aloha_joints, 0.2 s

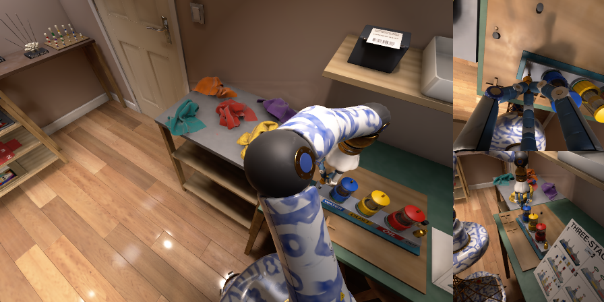R joints -70 45 -82 108 47 71 76, 468 90 129, 0 -1 -100, -23 -97 1, 3, tips 0 -9 145, 8 5 146, -8 5 145. Torso joints 464. Base. Camera 4 192 683, 53 34 -78, 54 -84 0
[-1.225, 0.786, -1.430, 1.889, 0.818, 1.242, 1.323, 0.02, 0.000, -0.009, 0.145, 0.008, 0.005, 0.146, -0.008, 0.005, 0.145, 0.464, 0.000, 0.000, 0.000]

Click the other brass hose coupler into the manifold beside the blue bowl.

[-1.211, 0.819, -1.403, 1.893, 0.822, 1.217, 1.323, 0.00, 0.000, 0.001, 0.140, -0.007, -0.004, 0.137, 0.006, -0.003, 0.136, 0.464, 0.000, 0.000, 0.000]
